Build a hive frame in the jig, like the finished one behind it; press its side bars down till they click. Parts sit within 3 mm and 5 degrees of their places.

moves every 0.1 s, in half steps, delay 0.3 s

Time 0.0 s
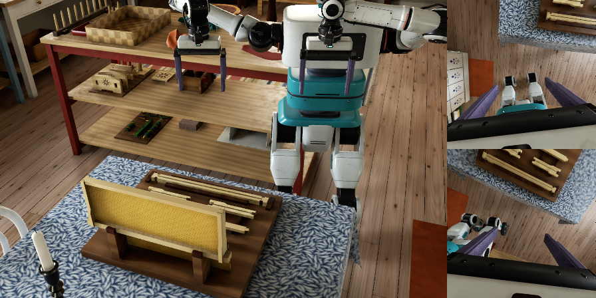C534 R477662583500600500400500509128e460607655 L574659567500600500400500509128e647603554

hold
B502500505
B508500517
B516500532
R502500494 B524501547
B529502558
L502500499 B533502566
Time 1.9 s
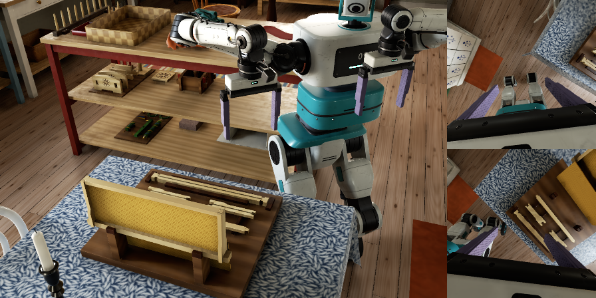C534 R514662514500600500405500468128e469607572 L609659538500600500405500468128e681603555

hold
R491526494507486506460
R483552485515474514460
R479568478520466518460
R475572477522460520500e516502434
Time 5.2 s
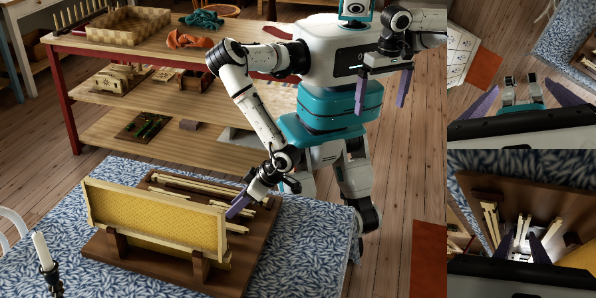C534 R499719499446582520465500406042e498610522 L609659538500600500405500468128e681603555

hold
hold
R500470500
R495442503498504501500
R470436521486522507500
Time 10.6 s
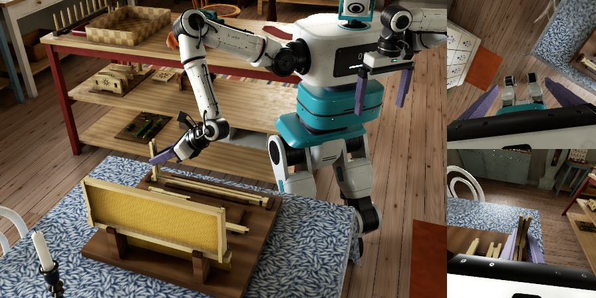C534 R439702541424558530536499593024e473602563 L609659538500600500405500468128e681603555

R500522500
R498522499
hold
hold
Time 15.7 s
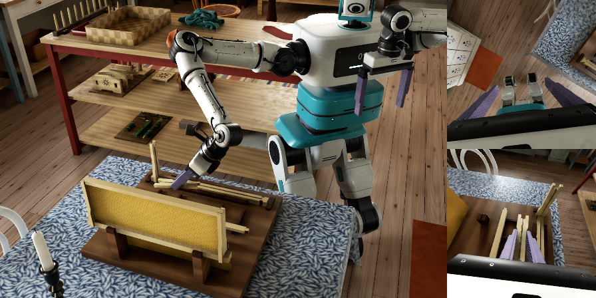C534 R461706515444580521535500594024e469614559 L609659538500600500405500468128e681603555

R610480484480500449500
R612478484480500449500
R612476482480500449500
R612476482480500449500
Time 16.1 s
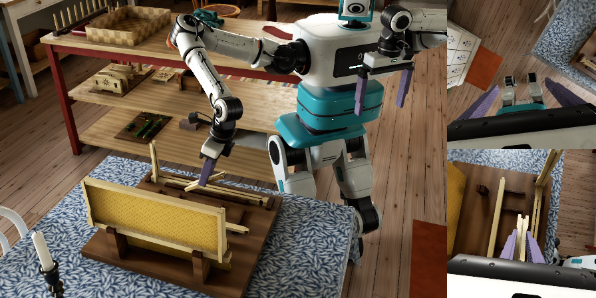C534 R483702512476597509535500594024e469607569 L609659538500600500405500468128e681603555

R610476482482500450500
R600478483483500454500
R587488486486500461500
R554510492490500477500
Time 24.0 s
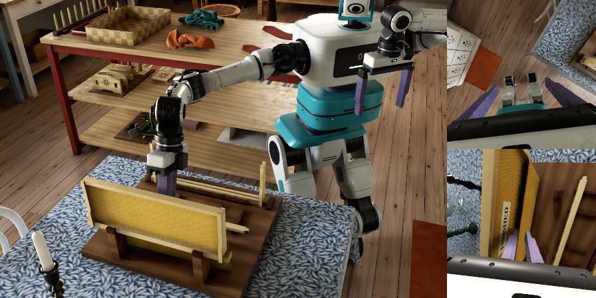C534 R459686457490595471532530590020e470643548 L609659538500600500405500468128e681603555

hold
hold
R500516494
R497532489
R495538488
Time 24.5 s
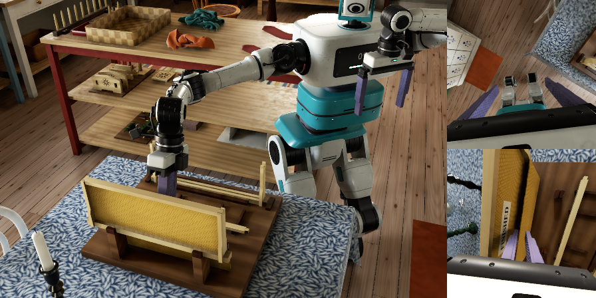C534 R459687457490595471532531590020e470643548 L609659538500600500405500468128e681603555

R496532491
R501518498
R502506507
R503498513
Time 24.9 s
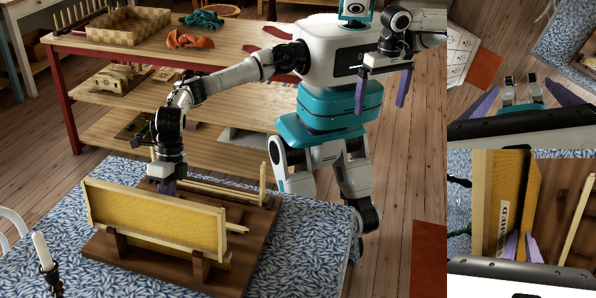C534 R459693455490595471532531590020e471646547 L609659538500600500405500468128e681603555

R506498518
R509498519
R512500524e489418524
R512508526502500499500e497438520
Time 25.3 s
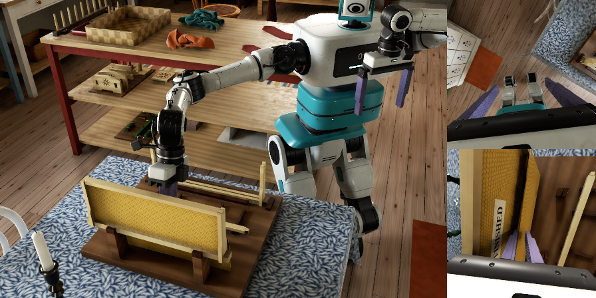C534 R459694456490595471532531590020e470644549 L609659538500600500405500468128e681603555

R508516523
R506526518502500499500
R503526511
R500518506
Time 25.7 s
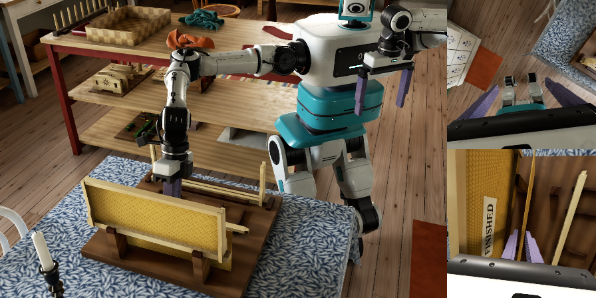C534 R461696462490595472532530590020e468628555 L609659538500600500405500468128e681603555

hold
hold
R500500500500500500480
hold
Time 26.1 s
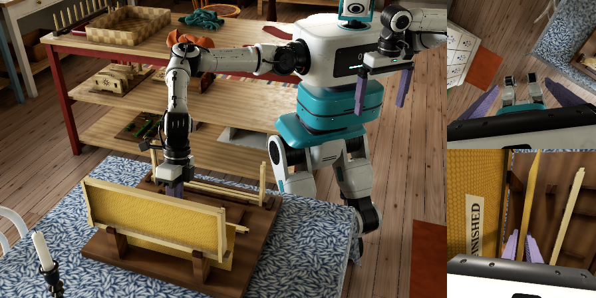C534 R462700464490596472532529590020e468625557 L609659538500600500405500468128e681603555

hold
hold
hold
hold
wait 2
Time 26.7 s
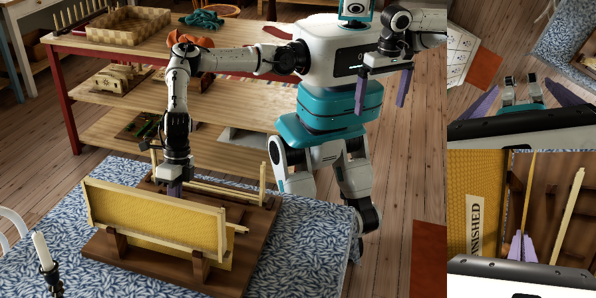C534 R462700464490596472532529590002e468624557 L609659538500600500405500468128e681603555

R501472502
R504440507
R509416521502500499500
R516410540505500497500
R526422567509500498500
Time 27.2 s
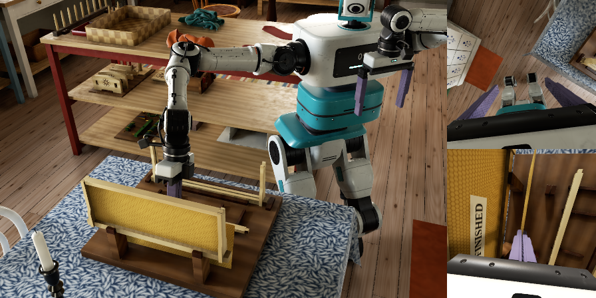C534 R462696464490596472532529590001e468624557 L609659538500600500405500468128e681603555

R535440592511500497500
R539448603514500493500
R538450605514500493500
R538452605516502494500
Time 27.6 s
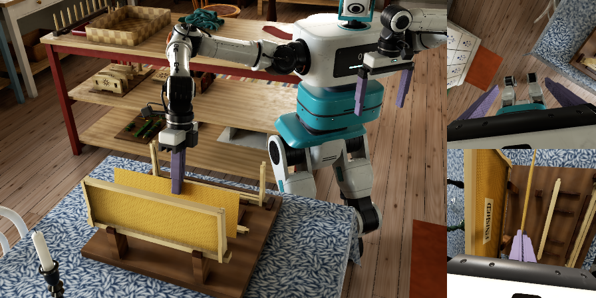C534 R466679475491597477533525591001e468613564 L609659538500600500405500468128e681603555

R540450606516502494500
R541450604516500494500
R539452602516500494500
R537460595517500492500e515490554
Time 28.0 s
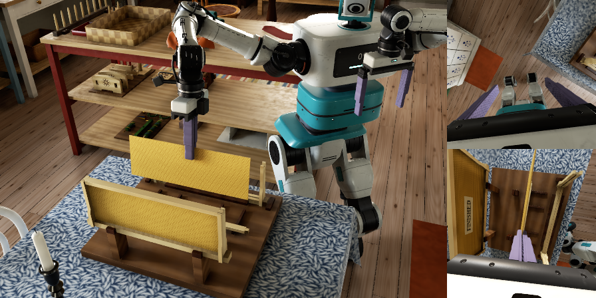C534 R474668498495599486534515593001e471602580 L609659538500600500405500468128e681603555

R532472581514500493500e503508542
R518500548509500496500e498514524
R507524519
R503524505504500499500
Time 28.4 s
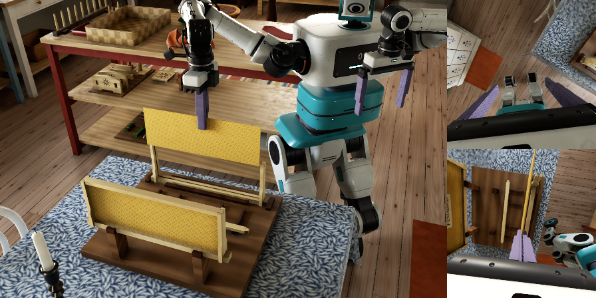C534 R482658519499600497535504594001e475597595 L609659538500600500405500468128e681603555

hold
R500502500
hold
hold
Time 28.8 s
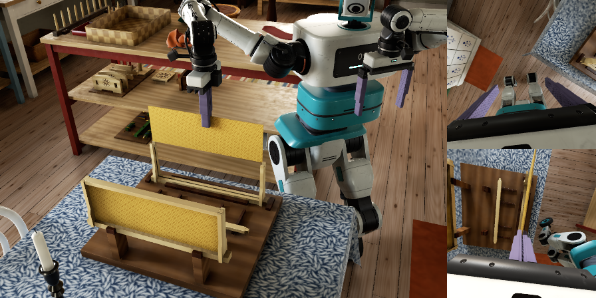C534 R484661524500600500535500594001e474599598 L609659538500600500405500468128e681603555

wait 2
R500510500
R501518498
R501516498
R500510500
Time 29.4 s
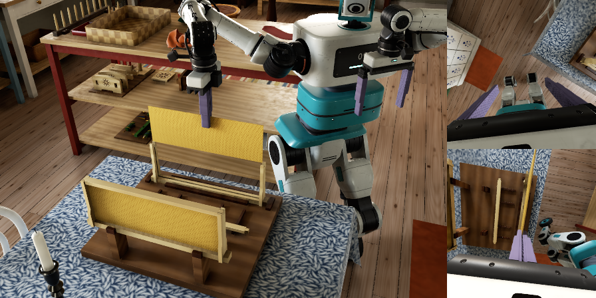C534 R484662524500600500535500594001e474599598 L609659538500600500405500468128e681603555

R499510502
R500510500
R500508500
hold
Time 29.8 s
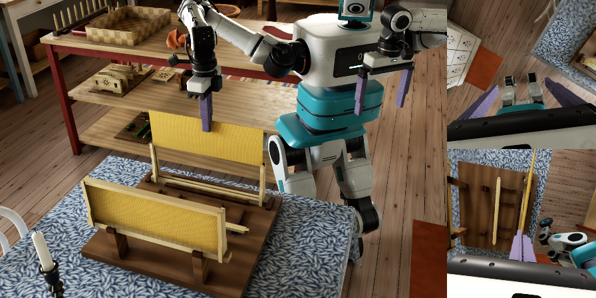C534 R484665524500600500535500594001e474600598 L609659538500600500405500468128e681603555

R500502500
hold
hold
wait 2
R500526500
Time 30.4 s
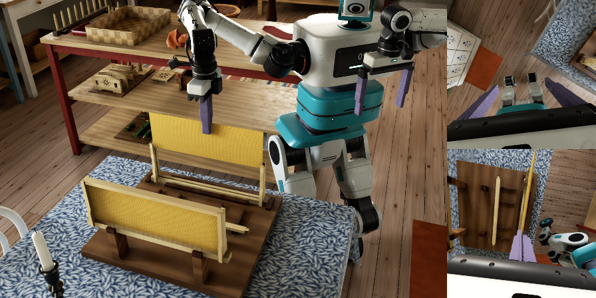C534 R484667524500600500535500594001e474600598 L609659538500600500405500468128e681603555

R500554500
R500566500
R500568500
R500570500
R500568500
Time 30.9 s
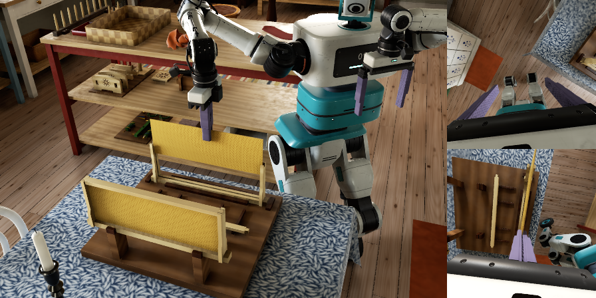C534 R484674524500600501535500594001e473601598 L609659538500600500405500468128e681603555

R499560502
R499550502
R500538500
R500526500
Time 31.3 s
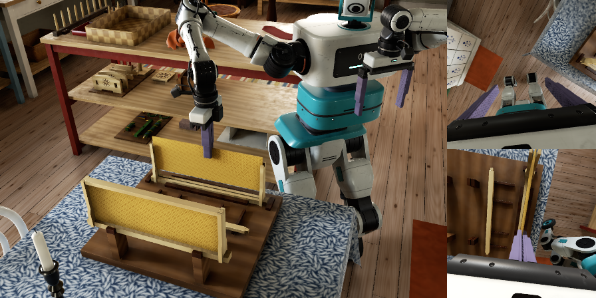C534 R484689524500600501535499594001e471603596 L609659538500600500405500468128e681603555

hold
R502504501
R500502500
hold
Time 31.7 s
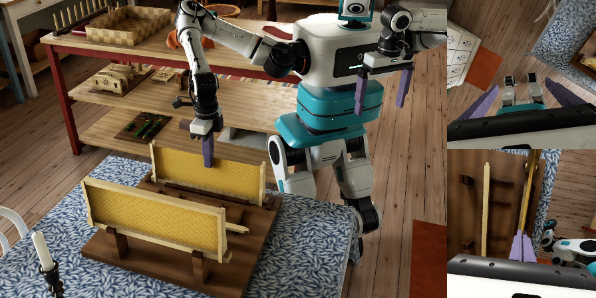C534 R484696524500600500535500594001e470604594 L609659538500600500405500468128e681603555

R500500500
hold
hold
hold
R500500500500500500527
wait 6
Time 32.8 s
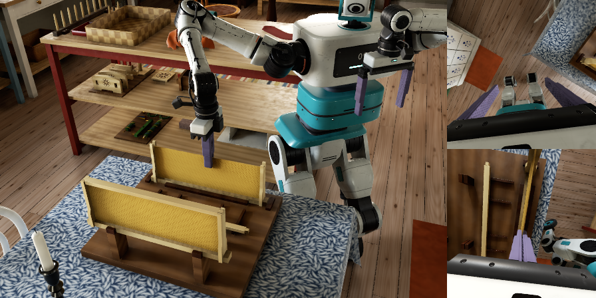C534 R484696524500600500535500594001e470604594 L609659538500600500405500468128e681603555

hold
hold
hold
R500476500
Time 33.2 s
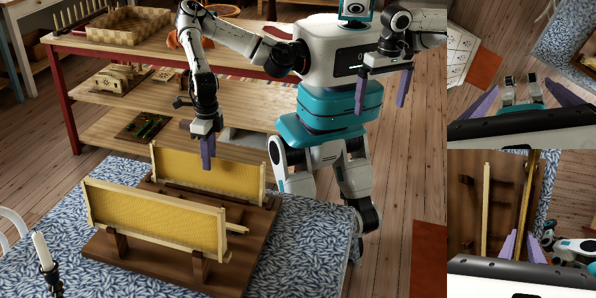C534 R484696524500600500535500594028e470604594 L609659538500600500405500468128e681603555

R500448500
R497424495
R492424483500500500514
R478474457
